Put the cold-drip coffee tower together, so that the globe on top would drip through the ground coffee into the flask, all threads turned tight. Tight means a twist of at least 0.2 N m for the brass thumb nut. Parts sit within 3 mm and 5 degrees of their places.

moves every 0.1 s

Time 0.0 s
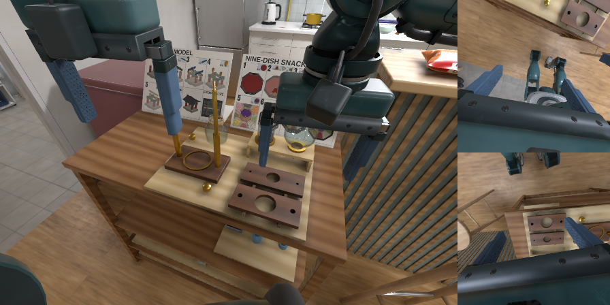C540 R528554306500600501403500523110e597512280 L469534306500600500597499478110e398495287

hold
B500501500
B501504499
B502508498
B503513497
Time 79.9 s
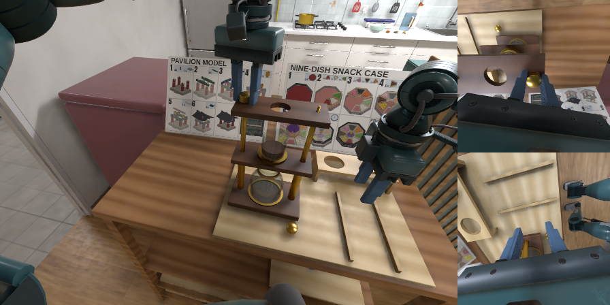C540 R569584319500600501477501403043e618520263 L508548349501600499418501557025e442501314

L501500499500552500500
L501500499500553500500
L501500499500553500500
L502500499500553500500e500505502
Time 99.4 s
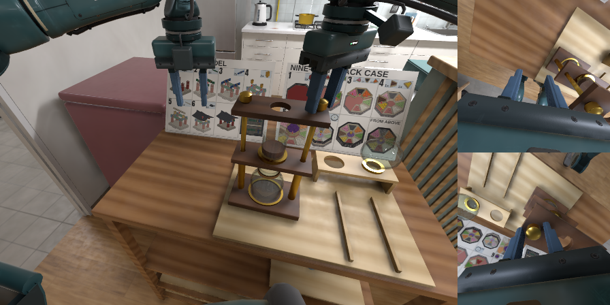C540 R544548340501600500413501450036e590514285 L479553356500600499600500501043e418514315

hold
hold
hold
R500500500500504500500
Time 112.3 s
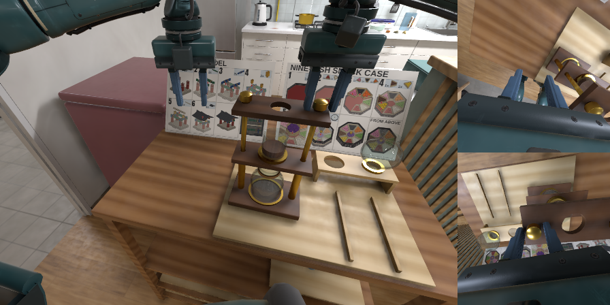C540 R544549341500600500401500513036e590513285 L479553356500600499600500501043e418514315

R500500500500444500500e500503502
R500500500500465500500
R500500500500487500500
hold
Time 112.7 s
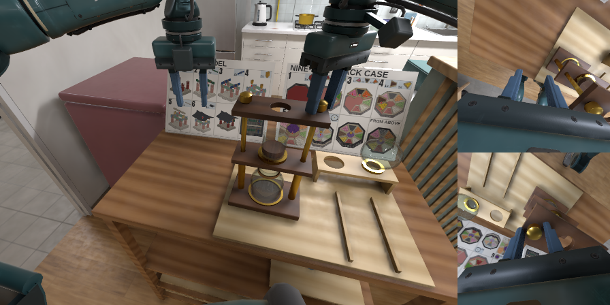C540 R544549341500600500413500450036e591514286 L479554356500600499600500501043e418514315

hold
R499499500
R499499500500501499464
hold
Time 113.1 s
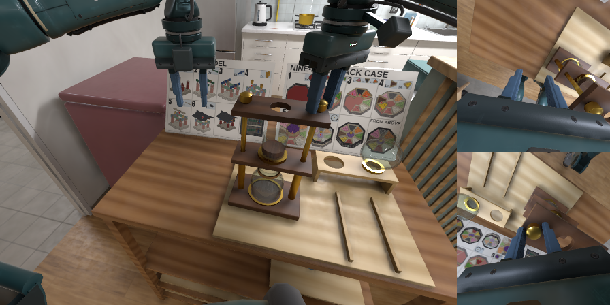C540 R544549341501600500413501451027e590514286 L479554356500600499600500501043e418514315

R500500500500500500500
R500500500
R500500500500504500500
R500500500500525500500
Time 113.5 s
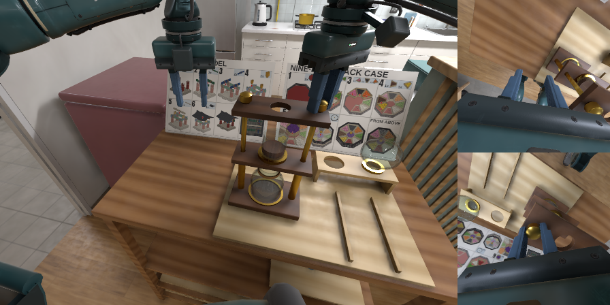C540 R544549341501600500410501456025e590514286 L479554356500600499600500501043e418514315

R500500500500547500500
R500500500501558500500
R500500500501560500500
R499500500500560500500e499492496
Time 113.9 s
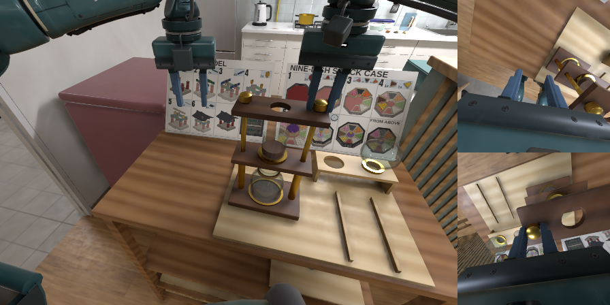C540 R544549341501600500408501539025e590512285 L479554356500600499600500501043e418514315

R499500500500560500500
R499500500500560500500
R499500500500560500500
R499500500501560500500
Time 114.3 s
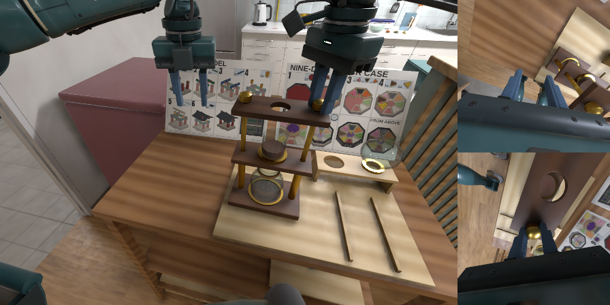C540 R544548341501600500473500596025e590509284 L479553356500600499600500501043e418514315

R499500500501560500500e498490496
R498500501501560500500
R498501501501560500500
R499501501501560499500
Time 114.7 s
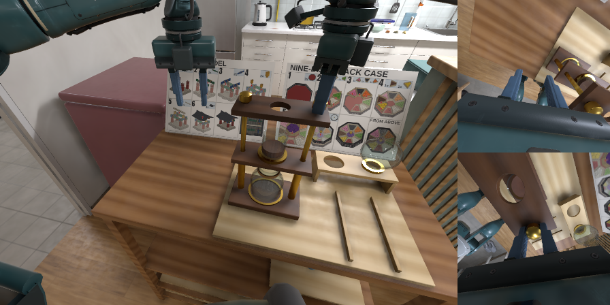C540 R544548340500600500558500582025e589505282 L479553356500600499600500501043e418514315

R499501501501560499500e496489496
R499501502501561499500
R499501502501561499500
R499501502501560499500
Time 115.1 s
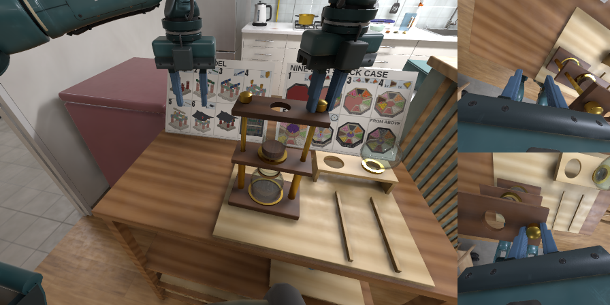C540 R544549340500600500599500516025e588502280 L479553356500600499600500501043e418514315

R499501502500560499500e493488495
R500501502500560499500
R500501501500560499500
R500501501500560499500
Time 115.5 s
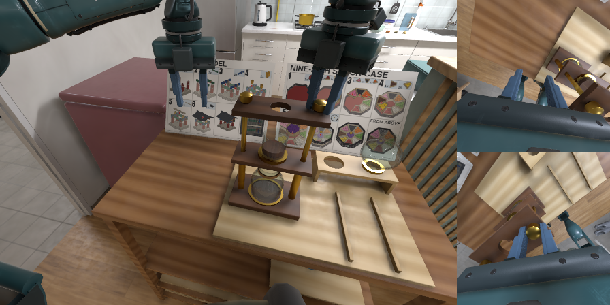C540 R544549341500600500575500433025e586497278 L479554356500600499600500501043e418514315

R500501501500560499500
R501501501500560499500e489488495
R501501501500560499500
R501501501499560499500
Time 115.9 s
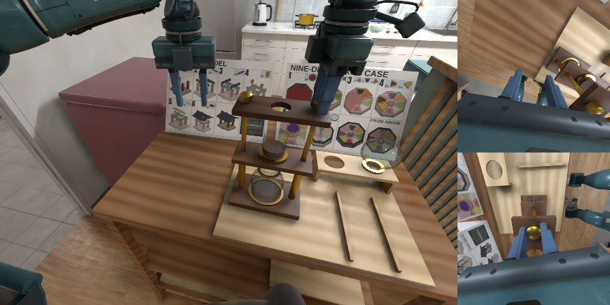C540 R544548341500600501484501401025e582492276 L479553356500600499600500501043e418514315

R501501500499557499500
R501501500500536500500
R501501500499513500512
hold
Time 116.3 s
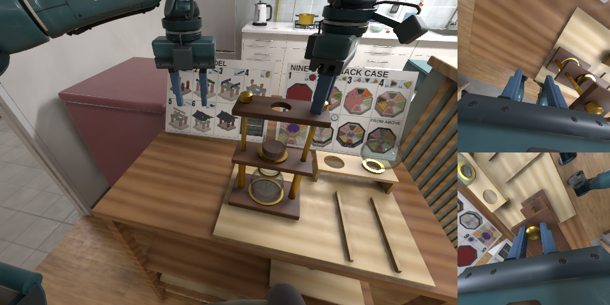C540 R544549341501600500444500417029e579489274 L479553356500600499600500501043e418514315

hold
hold
R499500500500496500500
R499500500500476500500
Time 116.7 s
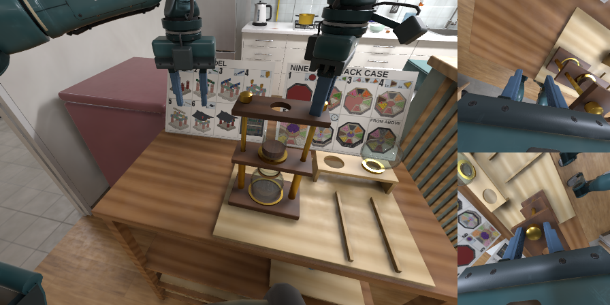C540 R544549341501600500449500414037e579490275 L479553356500600499600500501043e418514315

R500500500500455500500
R501500500500446500500e509508504
R500500500500444500500
R499500500500443500500
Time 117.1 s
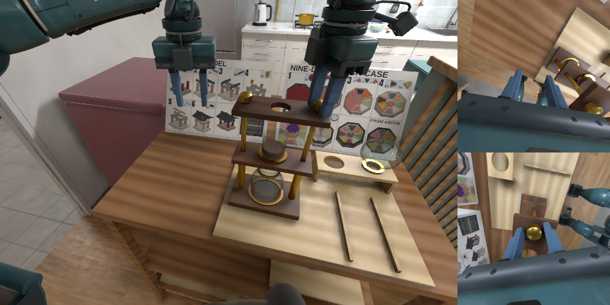C540 R544549341501600500516500401037e582493276 L479554356500600499600500501043e418514315

R500500500500443500500
R500500500500444500500
R500500500500444500500e505509504
R500500500499444500500
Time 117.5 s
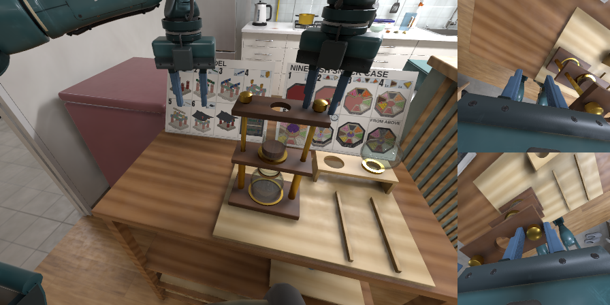C540 R544549341501600500584500446037e586498278 L479554356500600499600500501043e418514315

R500500500499444500500
R500500500500443500500
R500500500500443500500e504507503
R500500500500444500500
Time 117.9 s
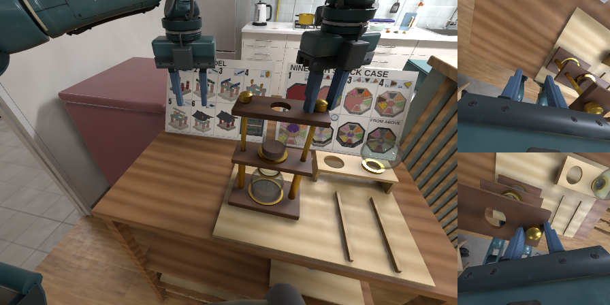C540 R544549341501600500593499537037e587502280 L479553356500600499600500501043e418514315

R500500500500444500500
R500501500499444500500
R499501500499443500500
R499500500500443500500e502506502
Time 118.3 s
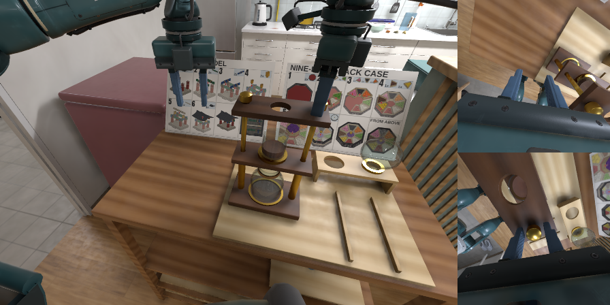C540 R544549341501600500534500594037e589506282 L479554356500600499600500501043e418514315

R500500500500448500500
R500499500500467500500
R501500500
hold
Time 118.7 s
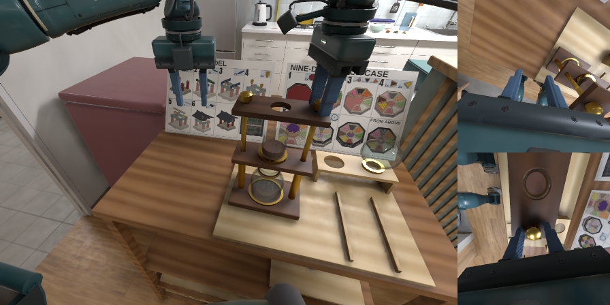C540 R544549341501600501495500600037e589508283 L479553356500600499600500501043e418514315

hold
R500500499499500501500
R500500499499500501464
R501500500
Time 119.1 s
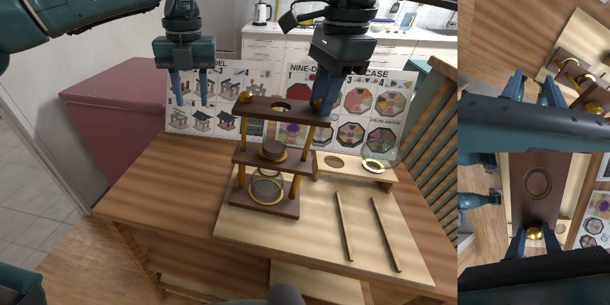C540 R544549340500600500495500600028e590508283 L479553356500600499600500501043e418514315

hold
hold
R500500500500503500500
R500500500500522500500
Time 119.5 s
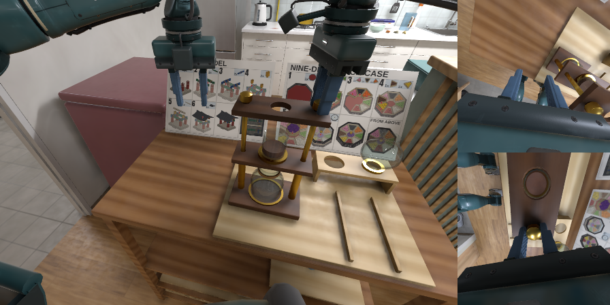C540 R544549341500600500500500600025e590508283 L479553356500600499600500501043e418514315

R500500500500541500500
R501500500500550500500
R501500500500552500500
R501500500500553499500e497489495
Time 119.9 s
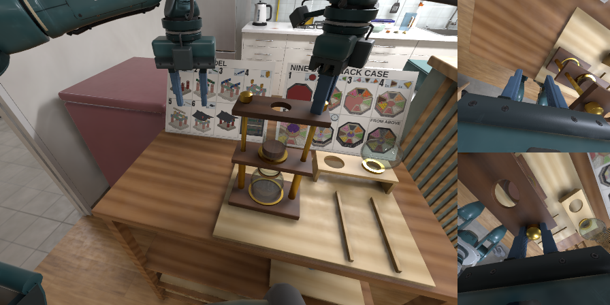C540 R544549341500600500568500573025e590506282 L479553356500600499600500501043e418514315

R501500500499553499500
R501500500499553500500
R501500500500552500500
R501500500500552499500
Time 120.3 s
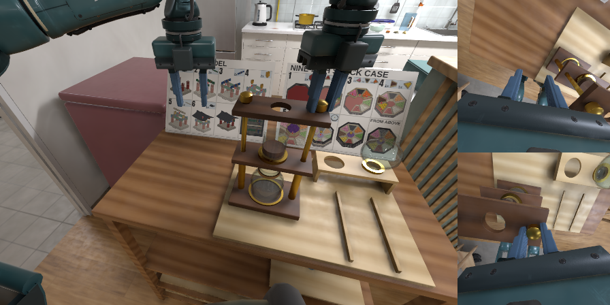C540 R544549341500600500600500504025e588502280 L479554356500600499600500501043e418514315

R501500500500553499500e494489495
R501500500499553499500
R501500500499553499500
R501500500499553499500
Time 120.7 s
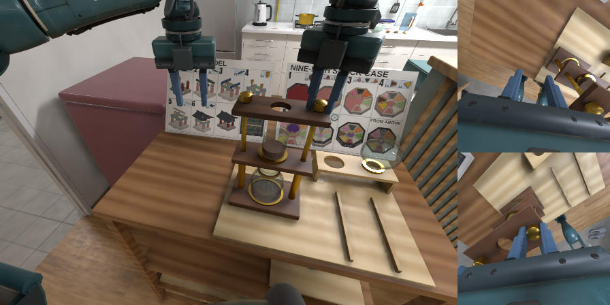C540 R544549341500600500575500433025e586498278 L479553356500600499600500501043e418514315

R501500500500552499500
R500500499500545500500
R500500499499535500500
R500500500499523499500
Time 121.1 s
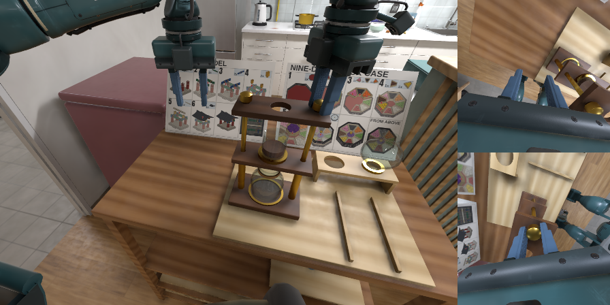C540 R544549340500600500526500403025e584495277 L479553356500600499600500501043e418514315

R500500500500515499500e495494497
R500500500500509500500
hold
hold
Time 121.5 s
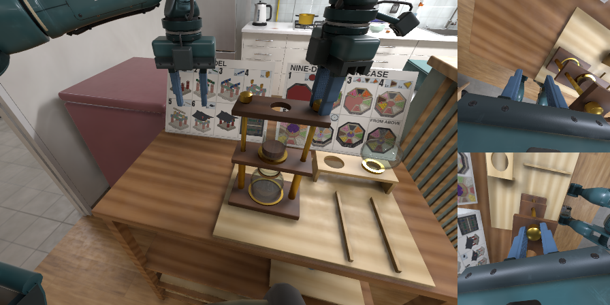C540 R544549341500600500516500401025e583493276 L479553356500600499600500501043e418514315

R500500500500501500518
hold
hold
hold
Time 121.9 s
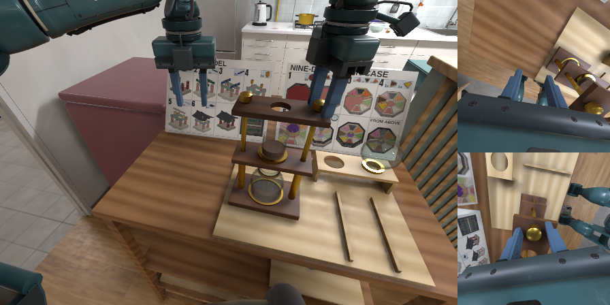C540 R544549341500600500516500401043e583493276 L479553356500600499600500501043e418514315

hold
hold
R500491500
R501483500500498500500
R505480502502489501500
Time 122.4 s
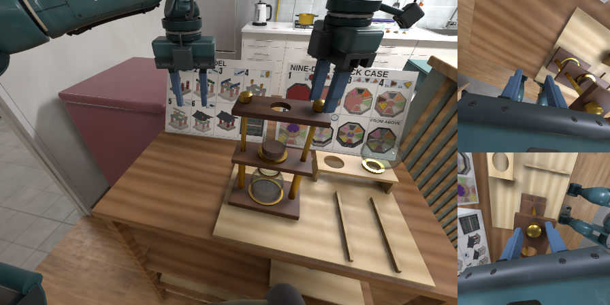C540 R544545341500600500517500401043e582493276 L479553356500600499600500501043e418514315

R511484504504480502505
R524496508506473502500
R536509512508468502508
R544519514508466502500
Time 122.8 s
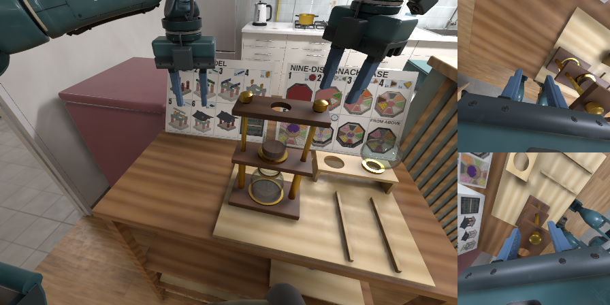C540 R554543344496600507552508415052e591495273 L479553356501600499600499501043e418514315

R547525515509466500506
R548527516510464499500
R548527516511462498504e531525490
R549527515513461497500e529525489
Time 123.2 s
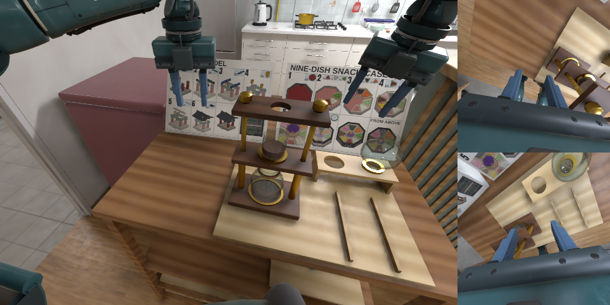C540 R572553350491598516584516449062e606506270 L479553356501600499600499501043e418514315

R549527515514461496503e526527489
R549527515514462495500e522528491
R548526515514463494500
R542526514514466493500
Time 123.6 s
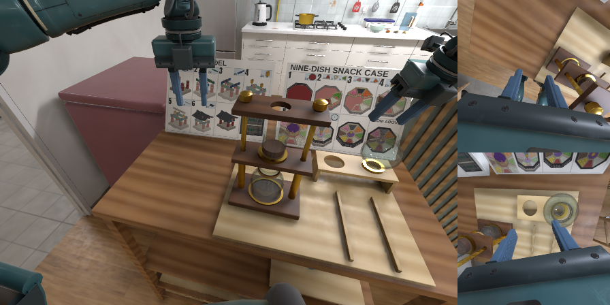C540 R596566357483594529598514513065e615518266 L479553356500600499600500501043e418514315

R534525512513470493500
R522521509510476494500
R512515506507484495500
R505508503504492497500
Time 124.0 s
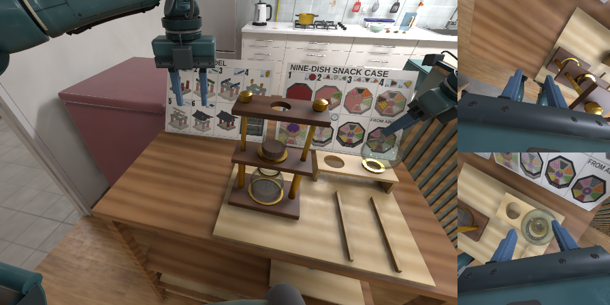C540 R606574360479591535589502546065e618526266 L479553356500600499600500501043e418514315

R501503501502497499500
R500500500
hold
R500501500
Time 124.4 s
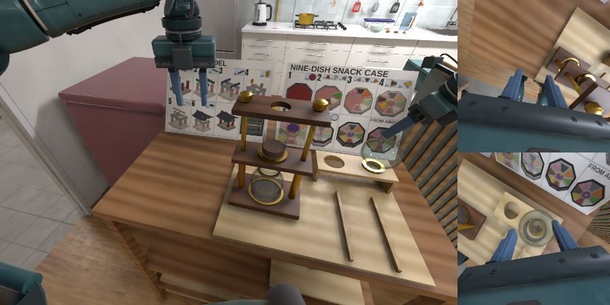C540 R607576361479591537586499551065e619527265 L479553356500600499600500501043e418514315

R501507499
R501513498499501499500
R501515499
R499514501
